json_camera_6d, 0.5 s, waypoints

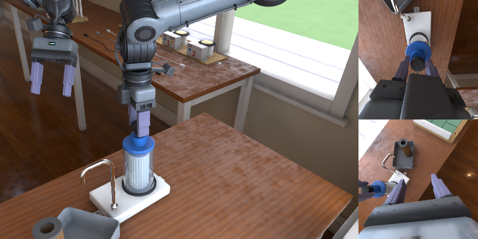R -312 -72 777, -8 100 -6, -100 -8 2, 66. L -102 15 803, -5 85 53, -46 -49 74, 45. Base. Camera 1470, 6 -85 -53
{"right": {"position": [-0.312, -0.072, 0.777], "rotation": [-0.013, -0.061, -0.998, -0.997, -0.079, 0.018], "gripper": 0.066}, "left": {"position": [-0.102, 0.015, 0.803], "rotation": [-0.884, 0.208, -0.419, -0.465, -0.487, 0.740], "gripper": 0.045}, "base": [0.000, 0.000, 0.000]}

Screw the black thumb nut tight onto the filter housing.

{"right": {"position": [-0.312, -0.072, 0.777], "rotation": [-0.013, -0.061, -0.998, -0.997, -0.079, 0.018], "gripper": 0.066}, "left": {"position": [-0.102, 0.016, 0.804], "rotation": [-0.887, 0.205, -0.414, -0.459, -0.488, 0.742], "gripper": 0.005}, "base": [0.000, 0.000, 0.000]}
